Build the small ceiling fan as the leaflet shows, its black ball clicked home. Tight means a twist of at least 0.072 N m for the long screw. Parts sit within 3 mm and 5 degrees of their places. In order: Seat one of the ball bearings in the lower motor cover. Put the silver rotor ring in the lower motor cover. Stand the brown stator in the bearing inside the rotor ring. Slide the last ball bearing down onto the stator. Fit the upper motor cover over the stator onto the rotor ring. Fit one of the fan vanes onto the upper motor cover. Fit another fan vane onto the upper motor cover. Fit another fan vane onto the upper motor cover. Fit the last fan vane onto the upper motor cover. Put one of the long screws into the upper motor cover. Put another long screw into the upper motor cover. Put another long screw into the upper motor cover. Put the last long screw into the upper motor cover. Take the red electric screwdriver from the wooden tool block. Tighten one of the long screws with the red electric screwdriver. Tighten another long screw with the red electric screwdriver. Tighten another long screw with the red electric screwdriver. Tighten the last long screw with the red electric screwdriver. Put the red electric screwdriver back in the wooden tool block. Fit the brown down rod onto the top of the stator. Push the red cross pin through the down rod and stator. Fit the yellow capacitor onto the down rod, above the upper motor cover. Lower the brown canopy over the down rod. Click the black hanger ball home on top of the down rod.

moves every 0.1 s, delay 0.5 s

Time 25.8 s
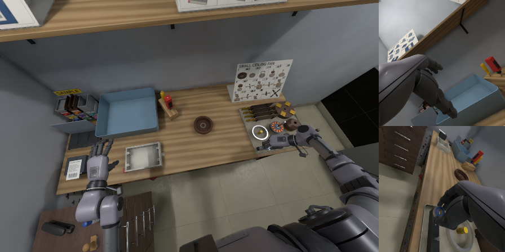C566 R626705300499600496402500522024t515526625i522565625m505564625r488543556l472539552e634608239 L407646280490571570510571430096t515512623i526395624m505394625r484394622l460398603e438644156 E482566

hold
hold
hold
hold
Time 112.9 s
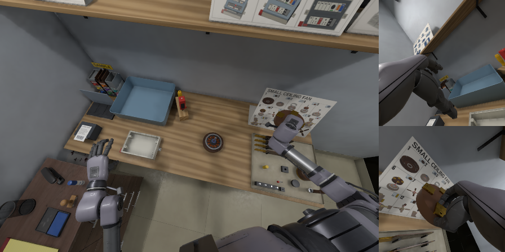C566 R641671326540591508559468574034t515523624i523572625m505572625r488543555l472540550e636615229 L413647283490571570510571430096t515512623i526395624m505394625r484394622l460398603e442646156 E482566

R476503491500489504500
R491501497
hold
hold
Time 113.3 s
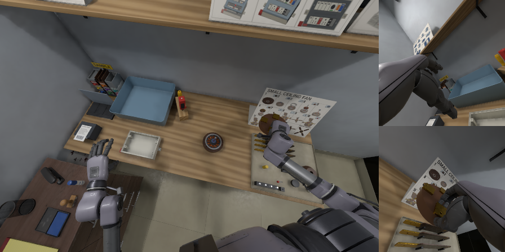C566 R621674319528595514542475587034t515523624i523572625m505572625r488543555l472540550e636615221 L413647283490571570510571430096t515512623i526395624m505394625r484394622l460398603e442646157 E482566

R483500494500493503500
R465501489499485505500
R457502487500482504500
R456502488501482504500
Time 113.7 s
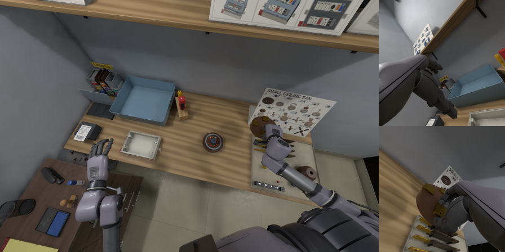C566 R612675316521596516532478592034t515523624i523572625m505572625r488543555l472540550e635616216 L413647283490571570510571430096t515512623i526395624m505394625r484394622l460398603e442646156 E482566

R459501489501482504500
R462500489502481503500
R465500491503481503500
R467501491503481503500
